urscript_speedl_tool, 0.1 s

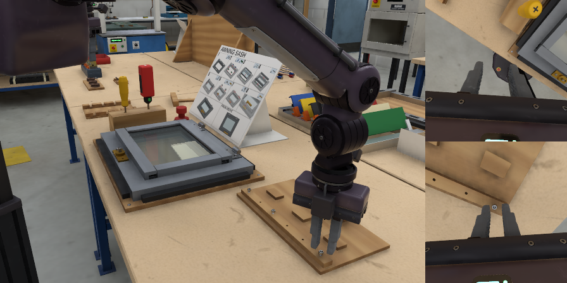R 195 406 529, 0 100 0, 83 0 -56, 18. L -401 184 1188, -1 100 0, 81 1 -58, 40. Base. Camera 452, 0 37 93, 100 0 0

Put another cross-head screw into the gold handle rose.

speedl(in_tool([-0.008, 0.004, 0.010, 0.00, 0.00, 0.00]), a=5) # right
rq_move(214) # right
speedl(in_tool([0.000, 0.000, 0.000, 0.00, 0.00, 0.00]), a=5) # left
rq_move(163) # left
set_base([0.000, 0.000, 0.00])
